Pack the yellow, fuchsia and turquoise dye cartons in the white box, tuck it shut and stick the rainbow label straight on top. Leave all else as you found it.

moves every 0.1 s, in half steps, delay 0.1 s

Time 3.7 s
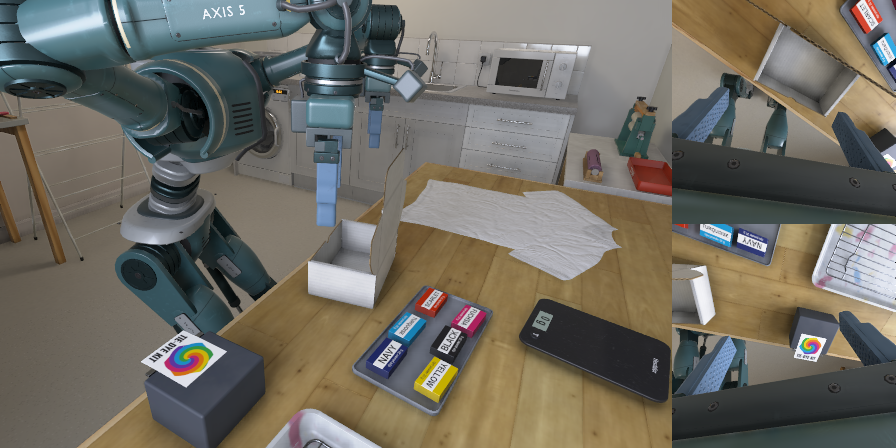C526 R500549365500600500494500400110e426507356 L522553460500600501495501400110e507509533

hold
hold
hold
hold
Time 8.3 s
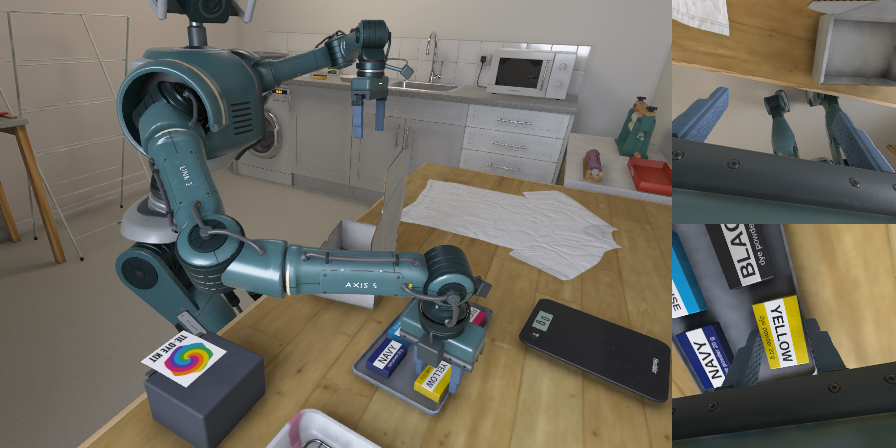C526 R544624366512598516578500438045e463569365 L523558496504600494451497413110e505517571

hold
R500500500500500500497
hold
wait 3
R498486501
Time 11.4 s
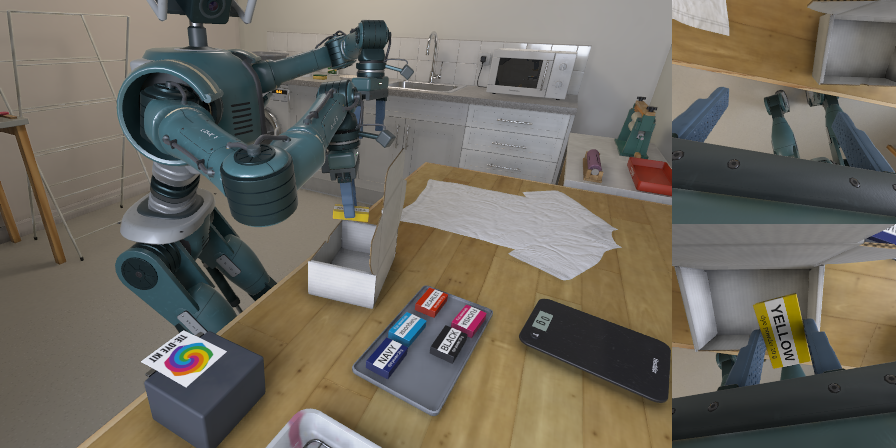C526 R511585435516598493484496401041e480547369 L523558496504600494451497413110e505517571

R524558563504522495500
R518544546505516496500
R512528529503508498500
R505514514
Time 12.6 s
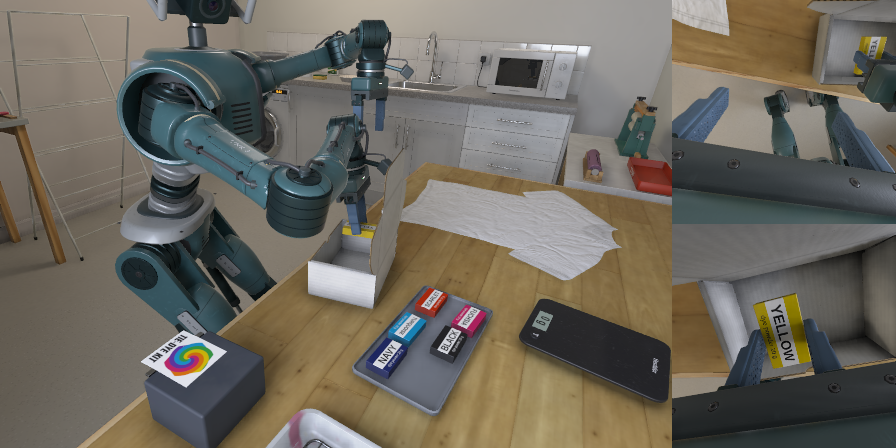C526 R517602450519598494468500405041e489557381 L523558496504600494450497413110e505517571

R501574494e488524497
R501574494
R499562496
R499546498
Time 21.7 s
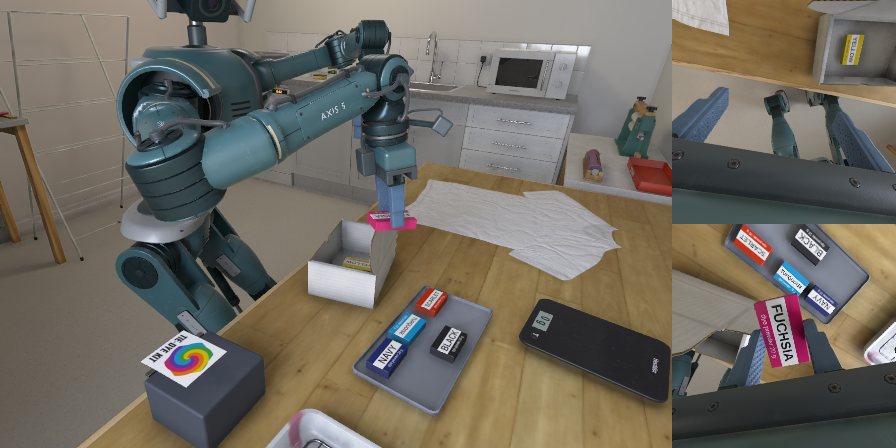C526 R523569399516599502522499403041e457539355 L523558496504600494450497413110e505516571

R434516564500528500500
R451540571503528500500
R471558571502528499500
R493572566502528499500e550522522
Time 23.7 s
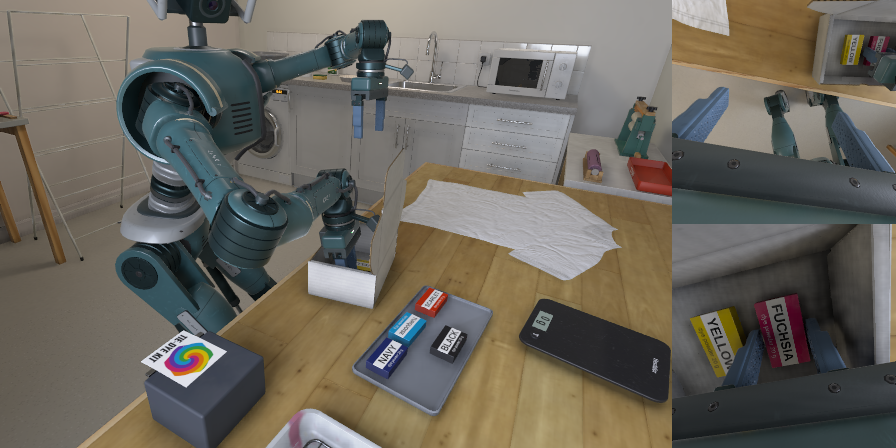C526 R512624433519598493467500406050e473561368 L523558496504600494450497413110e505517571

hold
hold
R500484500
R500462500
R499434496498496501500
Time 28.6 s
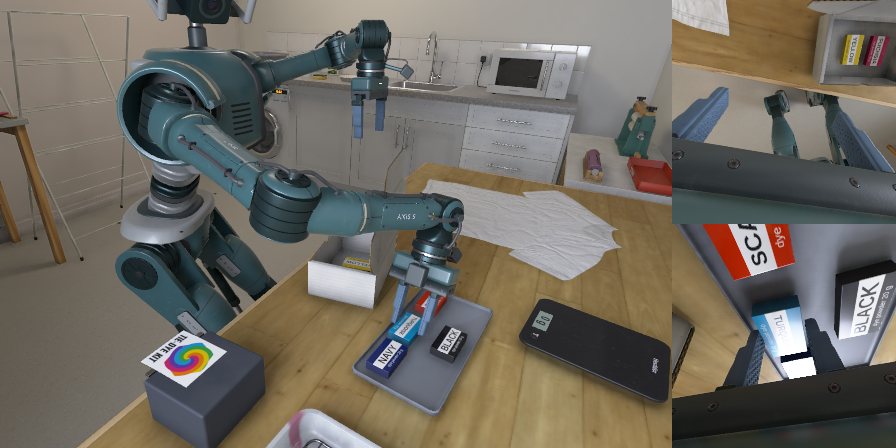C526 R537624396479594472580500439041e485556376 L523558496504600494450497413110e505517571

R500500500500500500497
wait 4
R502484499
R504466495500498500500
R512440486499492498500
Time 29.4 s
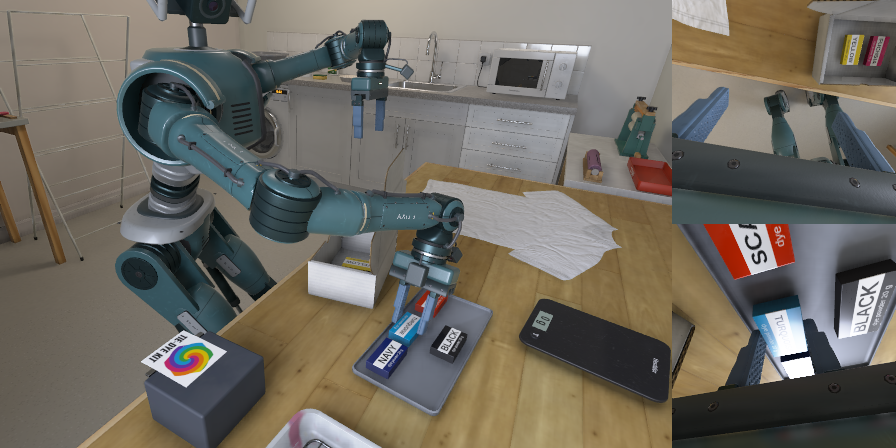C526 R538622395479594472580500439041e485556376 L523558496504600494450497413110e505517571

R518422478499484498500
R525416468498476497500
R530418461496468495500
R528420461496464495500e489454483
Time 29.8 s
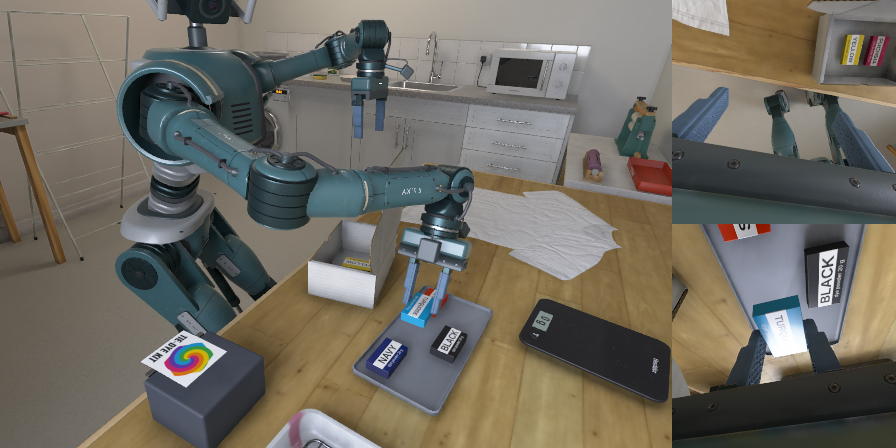C526 R541607391484594469586498449041e484549373 L523558496504600494451497413110e505517571

R519420465496464495500
R500418474495464496500
R482420486495462496500
R460428501495462496500
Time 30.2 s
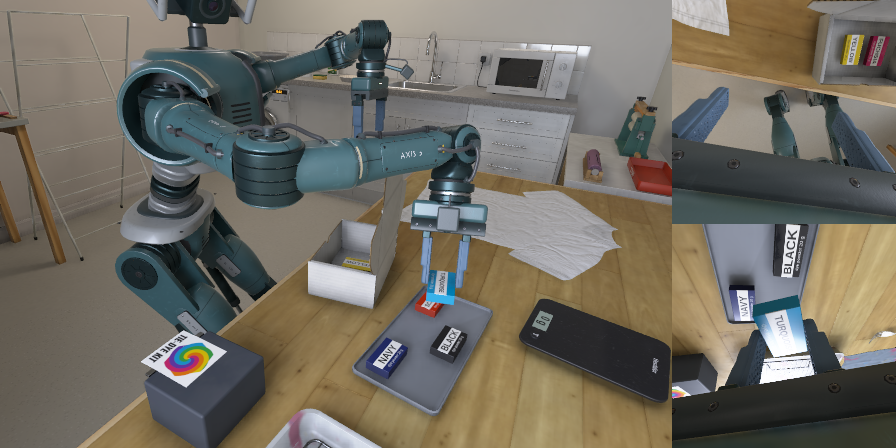C526 R545589383497593463596493475041e480540369 L523558496504600494450497413110e505517571

R443436511495464496500
R432444520494464499500
R427454527496464501500
R425462533496464501500
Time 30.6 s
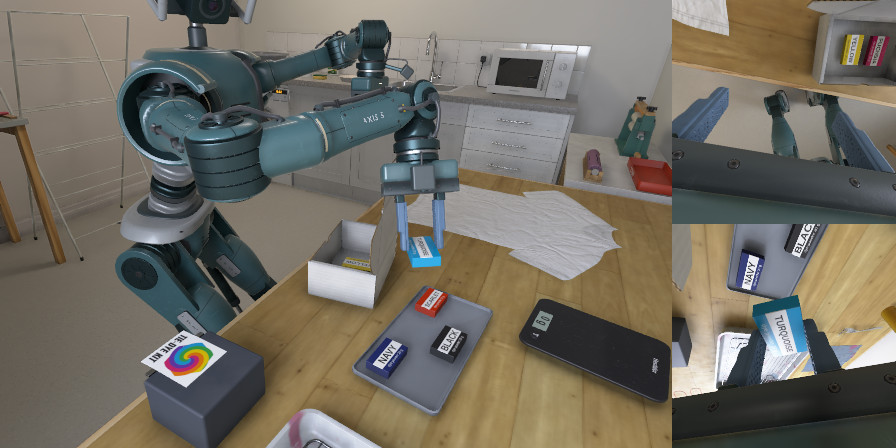C526 R534575385510591460599490504041e469535361 L523558496504600494450497413110e505517571

R421466539496462501500
R423474545497462502500
R427484552496464505500e477486490
R435502563496464505500
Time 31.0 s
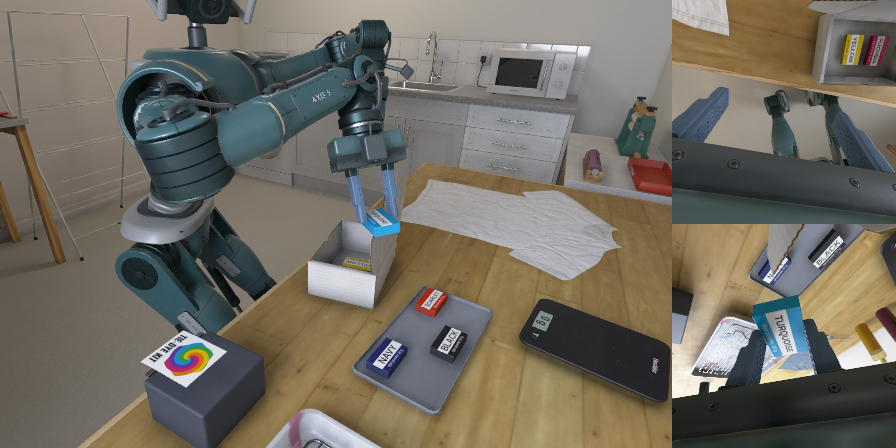C526 R517567393522590462594491532041e460534356 L523558496504600494450497413110e505517571

R448520573499464506500
R471540576499464506500
R489556577499462506500
R505566575501462507500
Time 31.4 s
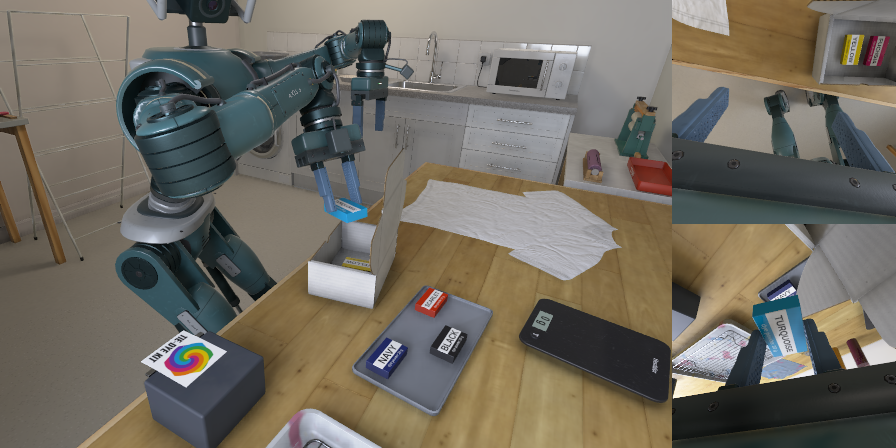C526 R506572410530590467580495560041e465534359 L523558496504600494451497413110e505517571

R516570569501462507500
R522574564501464507500
R521578560501464507500
R518582552502464506500
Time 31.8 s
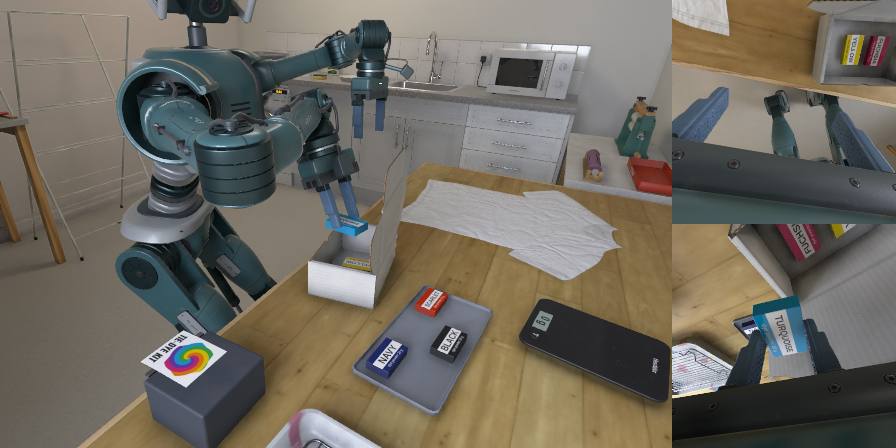C526 R509586423533591475563499578041e474539364 L523558496504600494451497413110e505517571

R515586542503464508500e515534516
R509592528503468508500e505534509
R504592515502474503500e495536504
R502580506501484502500
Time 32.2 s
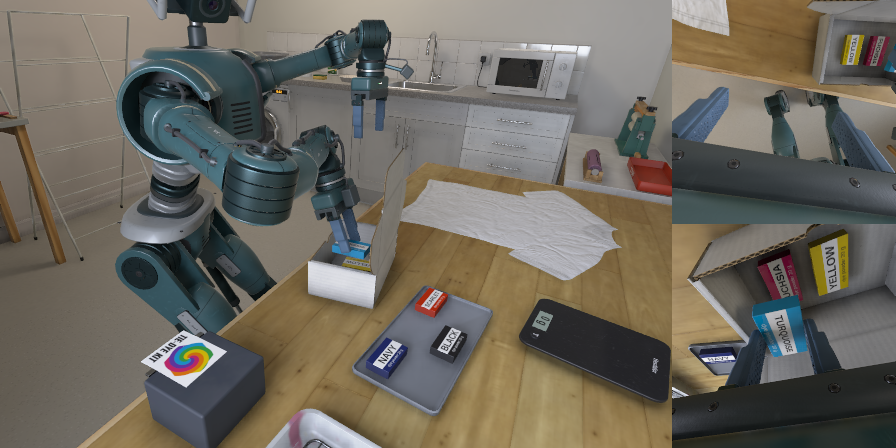C526 R512605433533593485540501592041e478547368 L523558496504600494450497413110e505517571

R500562500501494502500
R500540500
R500518500
R500506500
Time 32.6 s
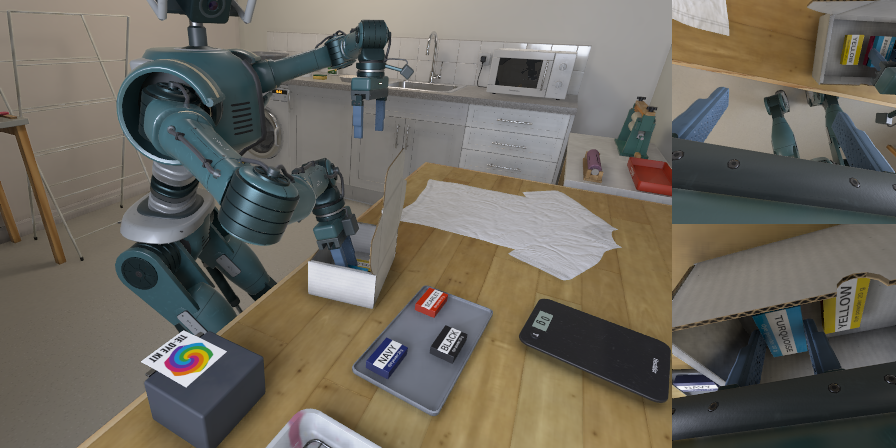C526 R512619433533594488533501594041e477553368 L523558496504600494450497413110e505517571

R499502498500500500513
hold
R500500500
hold
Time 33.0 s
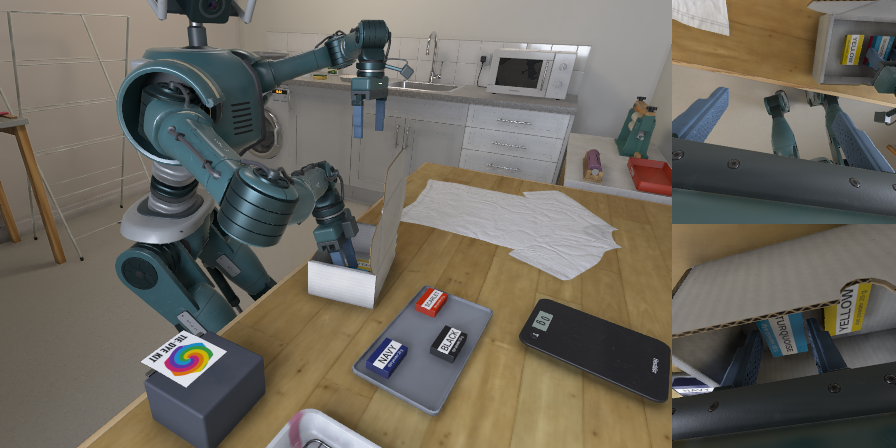C526 R512620433533594488533500594051e477553368 L523558496504600494450497413110e505517571

hold
hold
R500484500500500500497
R500466500500500500496
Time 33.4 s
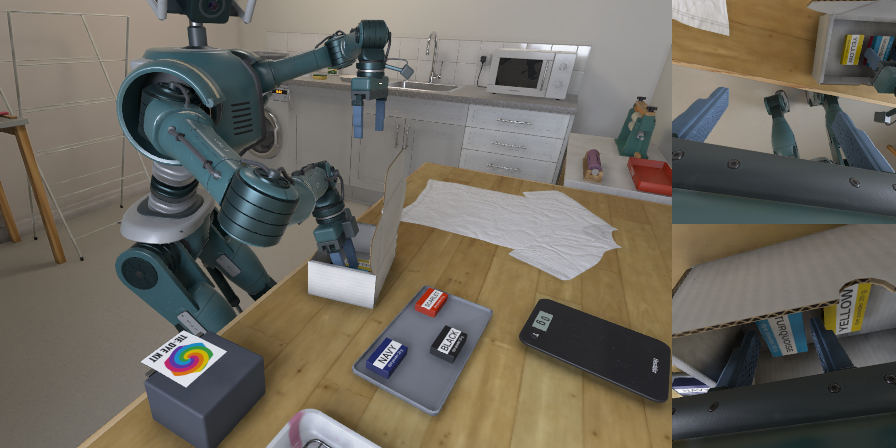C526 R512619433533594488533500594054e477553368 L523558496504600494450497413110e505517571

R496440501
R488418501503502500497
R480406503506504505500
R472404504509508508497
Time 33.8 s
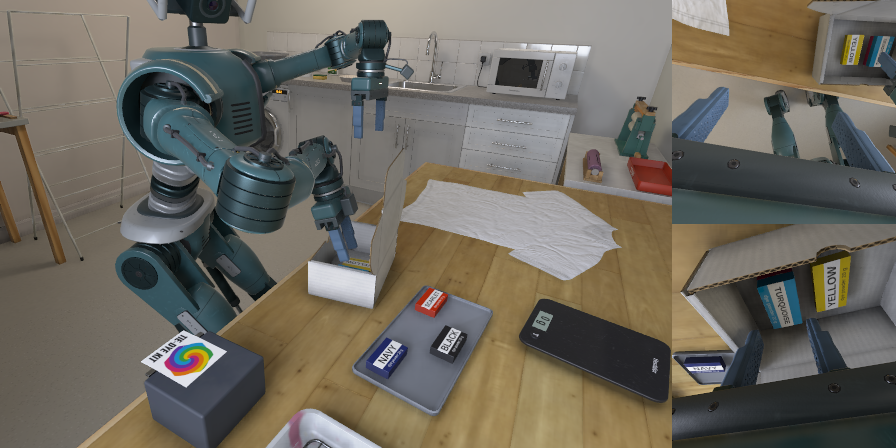C526 R510605434533594489534499594047e477548367 L523558496504600494450497413110e505517571

R469404499513514513500
R470404491515520516497
R479410473516520518500e458456472 Le500500500
R493420455518522519497
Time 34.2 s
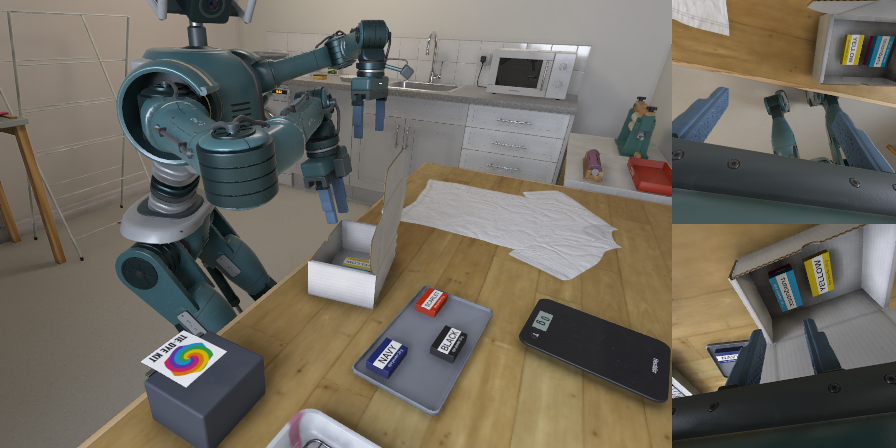C526 R504584432523597496545494589041e473539363 L523558496504600494450497413110e505517571

R510434434518522516500
R524448423517522515497
R536464416517522515500
R545478414517522515497
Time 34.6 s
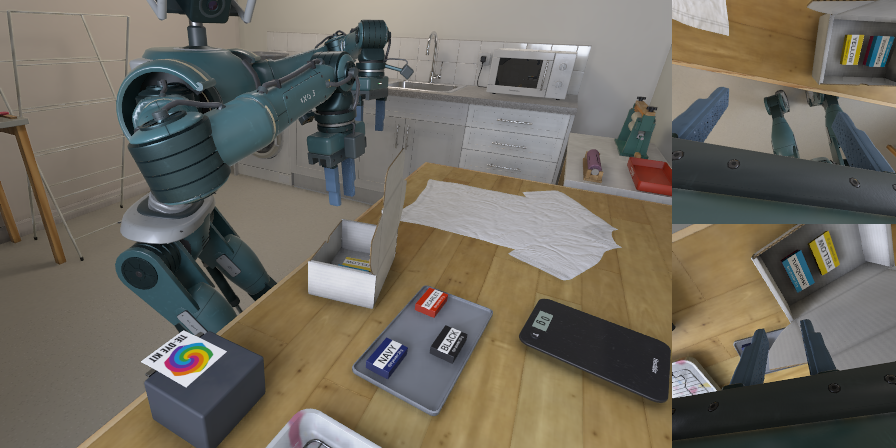C526 R507570418511599506560488579035e459534356 L523558496504600494450497413110e505517571

R553494418514522512500
R561508425513524510500
R567526440515524509500
R573544453515524509500
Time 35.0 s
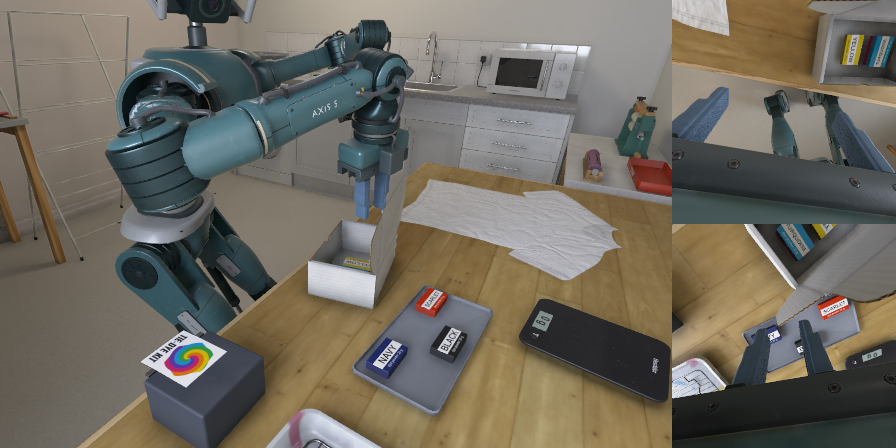C526 R519569401503598518574486566032e454535354 L523558496504600494450497413110e505517571

R577560468513524507500e537514512
R575570482515524506497e541514516
R571572490514520505497
R565566495508516504500
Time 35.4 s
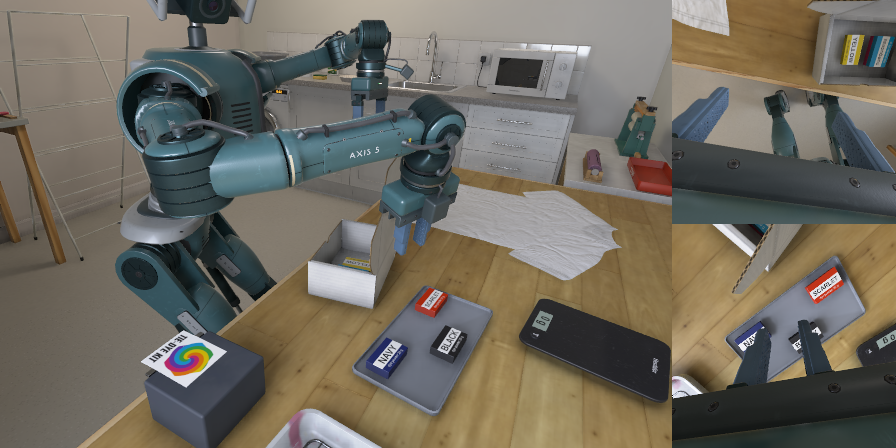C526 R535582394501596529585483550029e461538357 L523558496504600494451497413110e505517571

R549552498503510500500
R533534500502504499500
R516516501
hold
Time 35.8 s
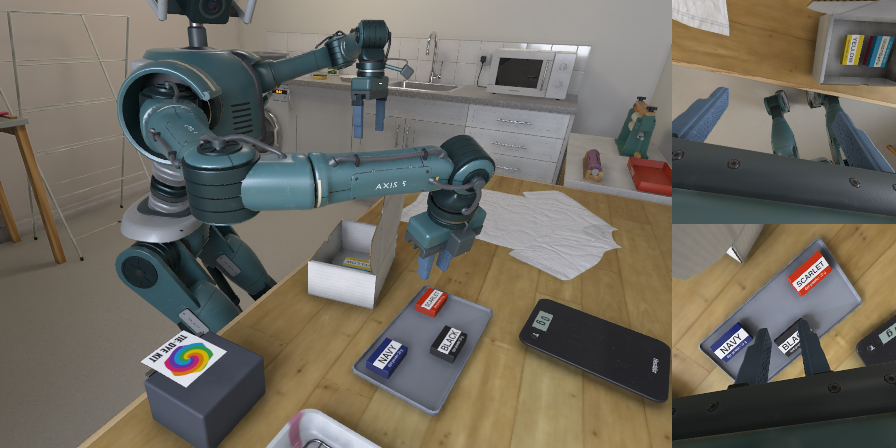C526 R544591393502594533588483544029e469542361 L523558496504600494450497413110e505517571

hold
hold
B499500499
B492500490
B480501474
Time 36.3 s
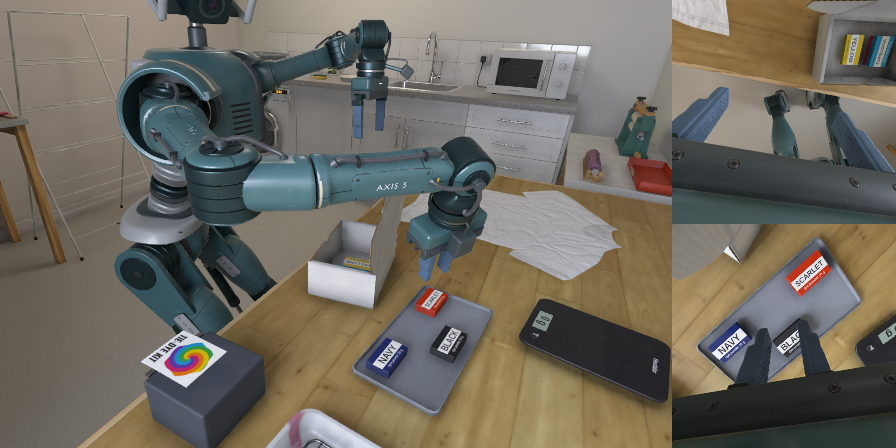C526 R544592393502595533588483544029e469543361 L523558496504600494450497413110e505517571

B467501457
B456502444
B451502439
B452502439
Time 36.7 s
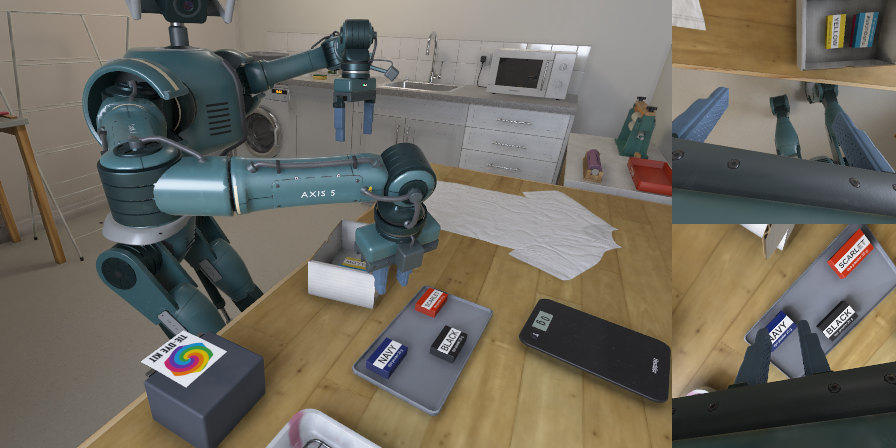C526 R520592381506595532593483534029e442543358 L511559485503600494441497420110e501517562

B458502446
B468502457
B481501475
hold
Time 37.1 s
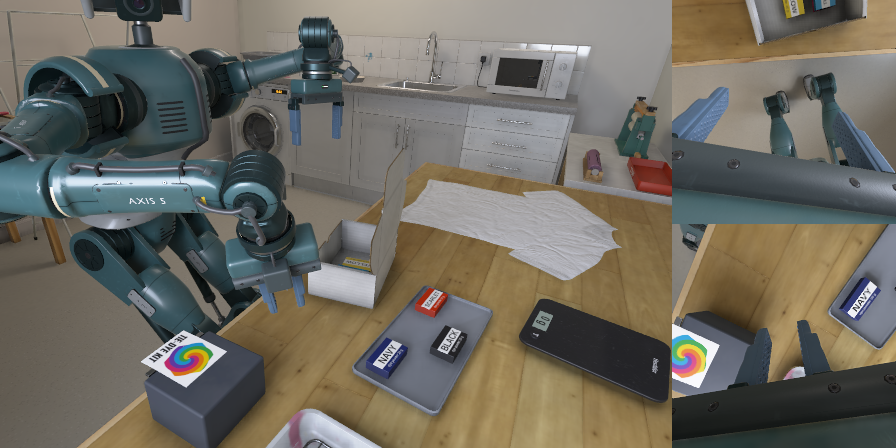C526 R482592369512594531597482518029e402543358 L491558473502600494428497430110e494517550

hold
hold
hold
hold
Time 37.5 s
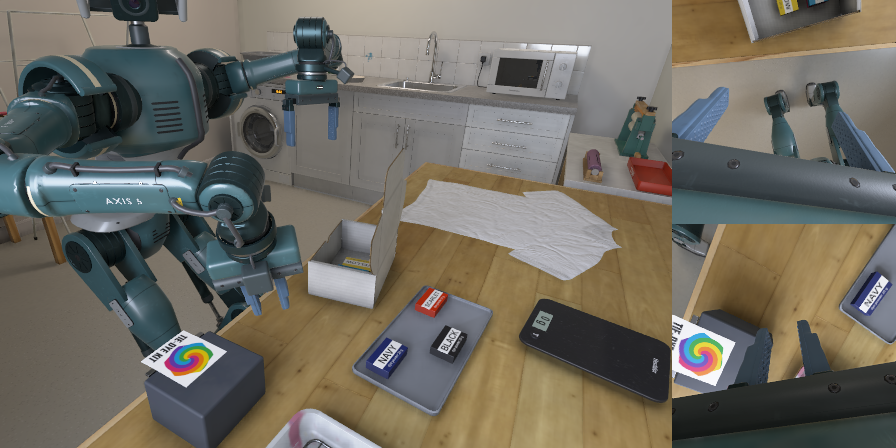C526 R480592368512595531597483517029e399543359 L490559472502600493427497431110e494517549

hold
R512498509504504502500 L511502501500506500460
R525492519510510503500 L522506503499512498460
R543488532514516505500 L539510505496522498460
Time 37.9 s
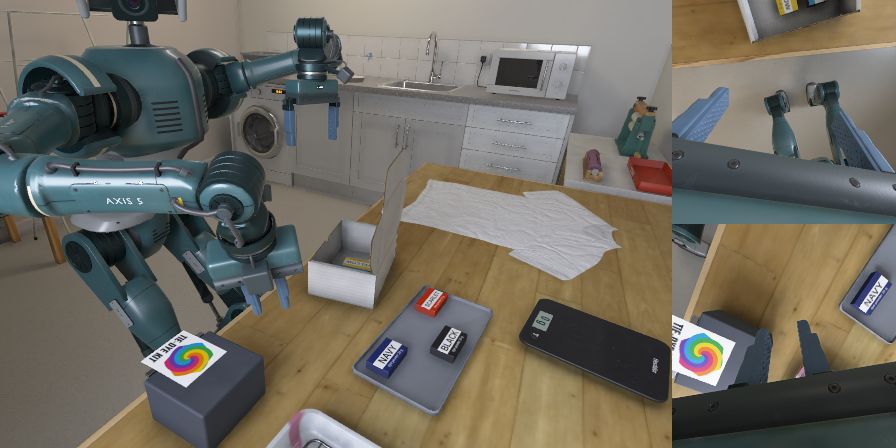C526 R481592369511594531597483516029e400543359 L491558472502600493426497433106e494517550

R560484545519522505500 L555514505496530498460
R571480552523526507500 L563516506496534498460
R573480552525528509500 L566516507495538496460
R575478553526528508500 L566516507495538496460
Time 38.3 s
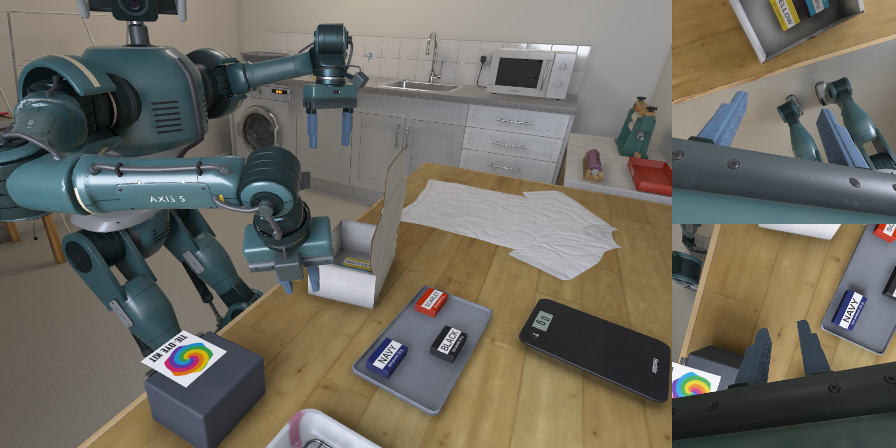C526 R493588377513590543599486498029e411544363 L501561473501600490414496449070e495522552

R573478555525526506500e563498535 L567516508495538496500
R571480552523526507500e557494537 L566516507493538498500
R564480544521524507500 L566516507495538496500
R549484533515518503500 L566518507495538496500
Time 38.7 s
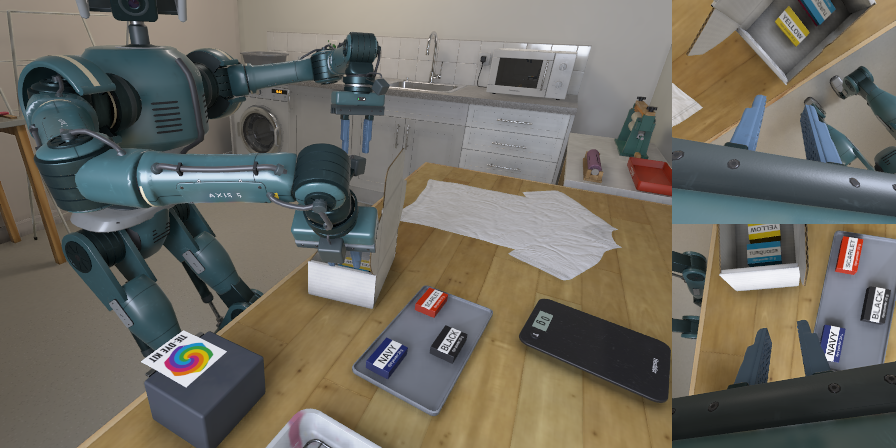C526 R509583389518581556597495476029e425544371 L516565475499599486403496476034e495526553

R528492519508510501500 L565516505495538496500e501506492
R512496509506506501500 L566516507495538496500
L566516507495538496500
L563518506495538496500
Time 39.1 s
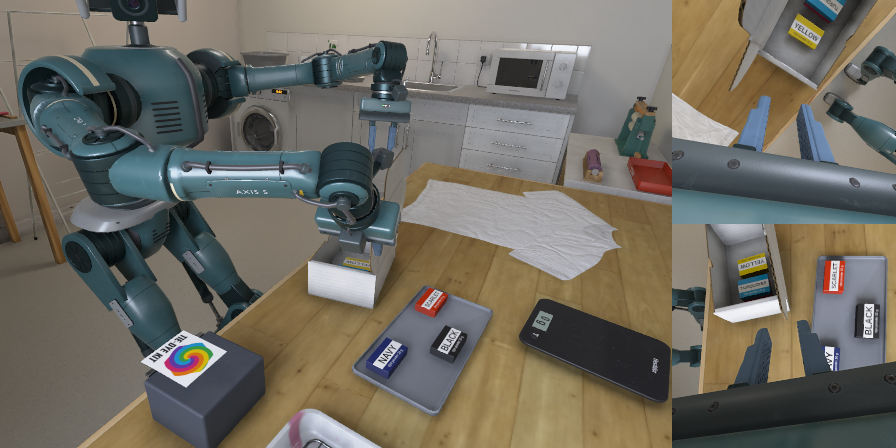C526 R516581394521577561594500467029e431544375 L531568477497598483400497505030e496529550

L557514509496534495500
L543510507496526495500
L527506502498516497500
L514502502499508498500
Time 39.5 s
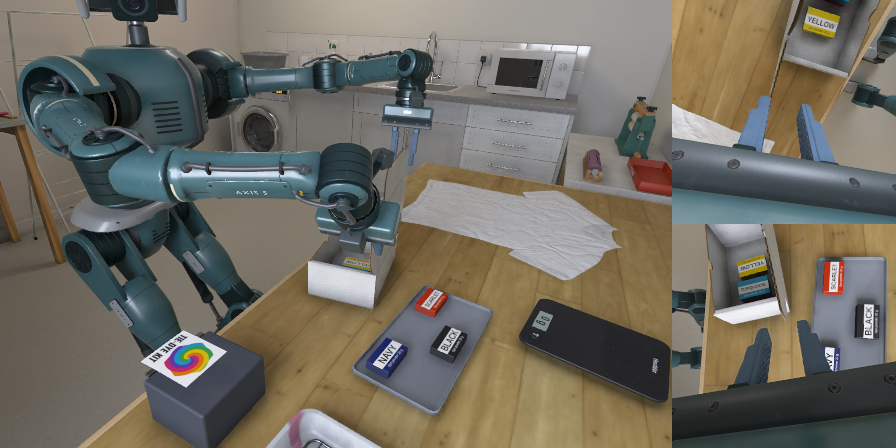C526 R516581394521576561594500467029e430544375 L543572478494598481404500530030e497531544

hold
L500500500
hold
hold
hold
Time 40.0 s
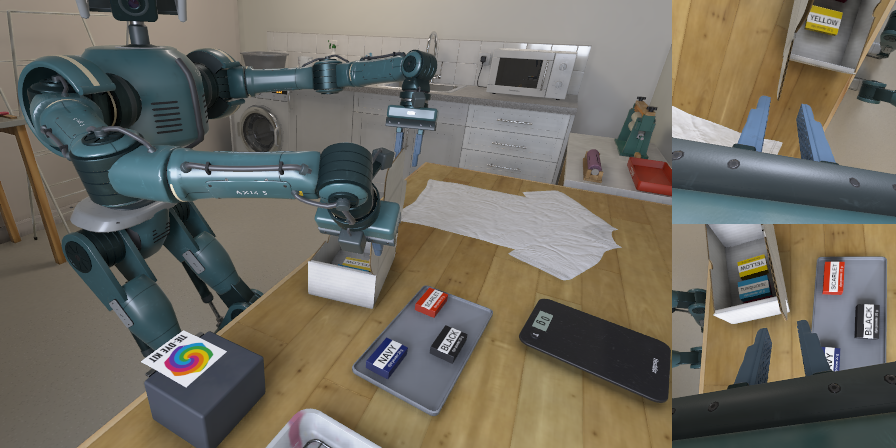C526 R516581394521576561594500467029e430544375 L544572478494598480406501533030e497531543

hold
R503500500 L502500499
hold
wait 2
R501506504 L500508497
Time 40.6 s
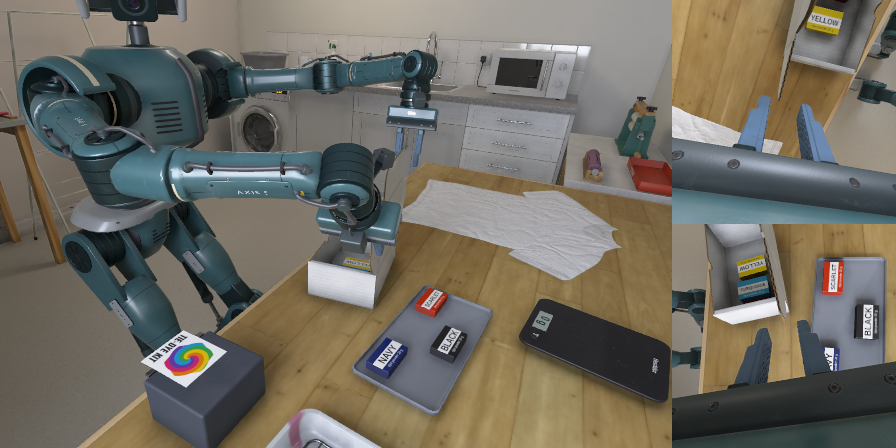C526 R516581394521576561594500467029e431544376 L544572478494598480406501533030e497531543

R504514512 L502518493
R506524521 L501534489
R508530527 L500544487
R509536528 L500546487
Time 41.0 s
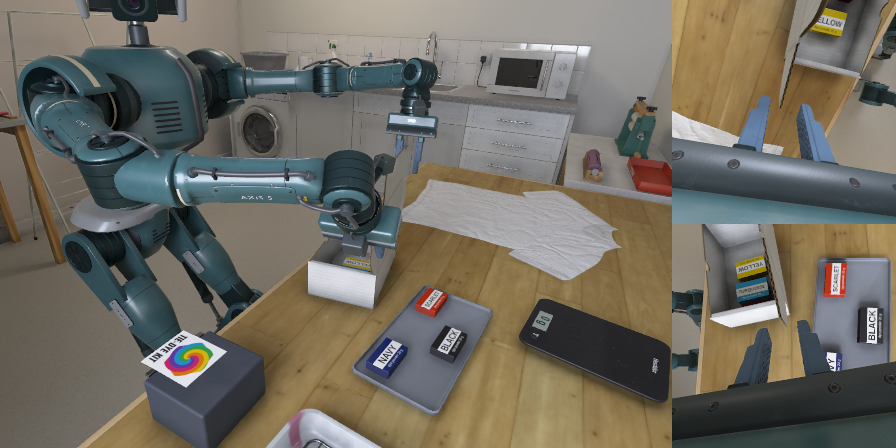C526 R517585397521576561594500467029e431545376 L545577477494598480406500533030e497533542

R511534527 L499544488
R507528522 L497536492
R505518514 L498524497
R502508506
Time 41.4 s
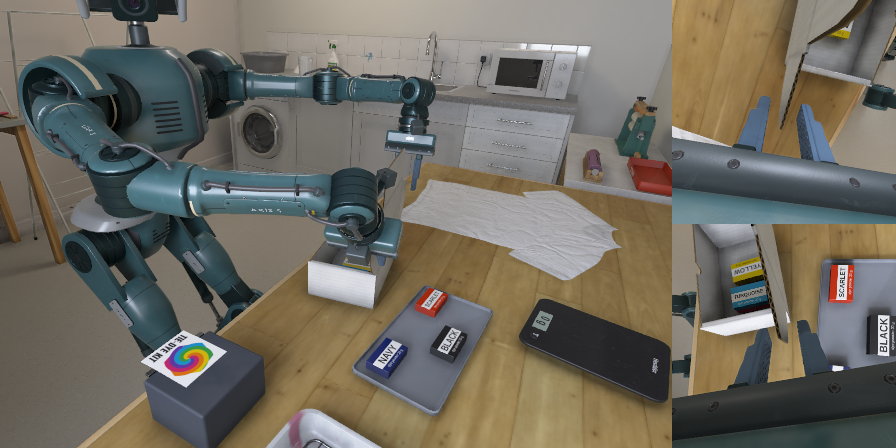C526 R519591403521576561594500467029e433549378 L544586475494598480406500533030e497538540

hold
hold
R500500500500500500496 L500500500500500500496
hold
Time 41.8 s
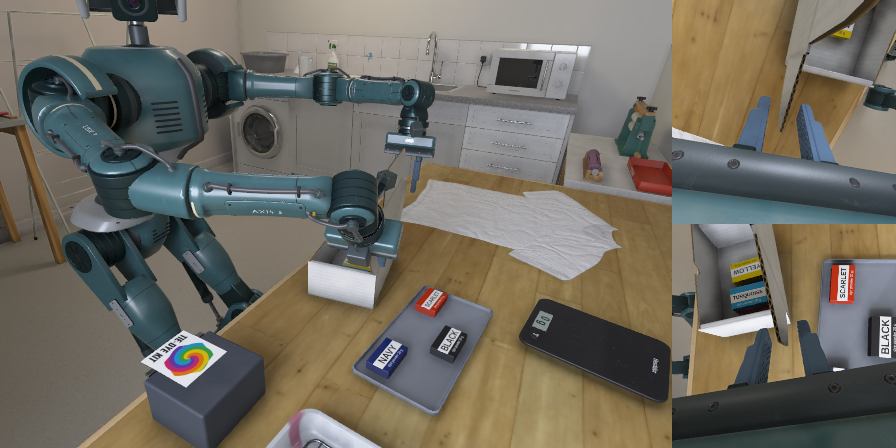C526 R519592403521576561594500467029e433550378 L544587474494598480406501533030e497539540

R500500500500500500496 L500500500500500500496
L500500500500500500496
R500500500500500500496
L500500500500500500496
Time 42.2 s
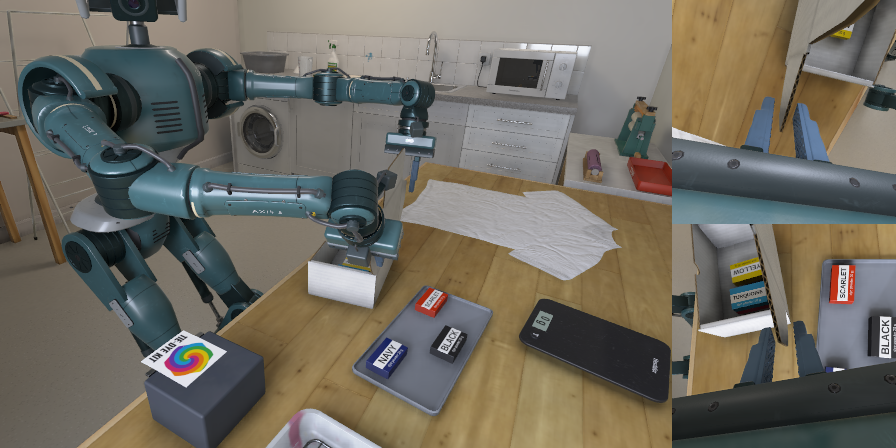C526 R519592403521576561594500467017e433550378 L544587474494598480406501533022e497539540

R500500500500500500496
L500500500500500500496
R500500500500500500497
L500500500500500500496
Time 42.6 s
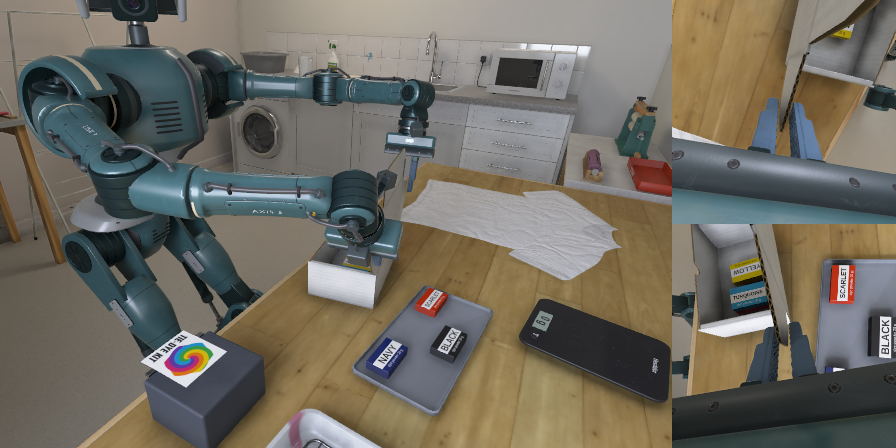C526 R519592403521576561594500467010e433550378 L544587474494598480406501533014e497539540

R500500500500500500497
L500500500500500500497
R500500500500500500497
L500500500500500500497
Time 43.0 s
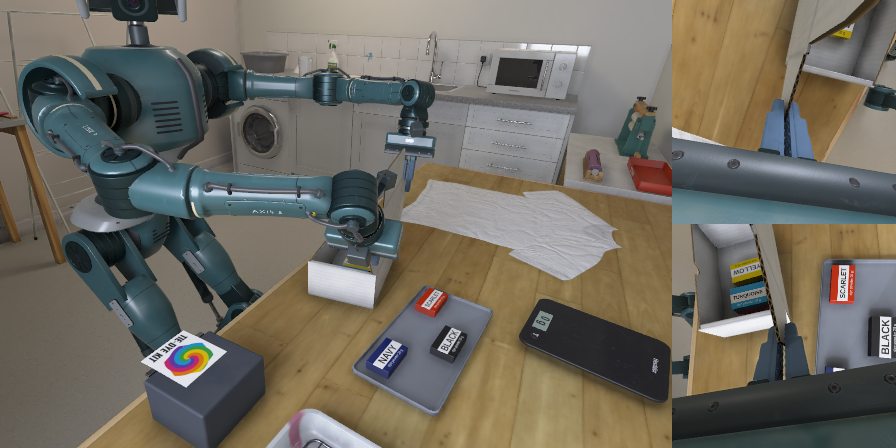C526 R519592403521576561594500467003e433550378 L544587474494598480406501533003e497539540

hold
hold
L500500500500500500506
R500500500499500498506
hold
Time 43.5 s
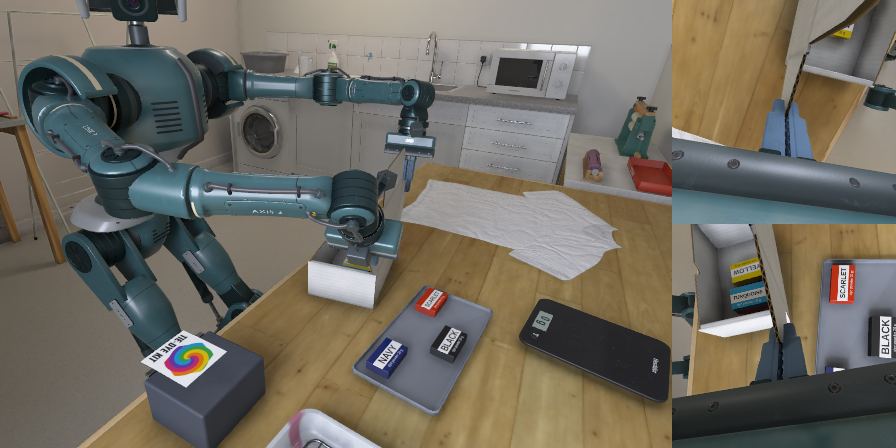C526 R519592403521576561594500467002e433550378 L544587474494598480406501533002e497539540

hold
hold
hold
hold
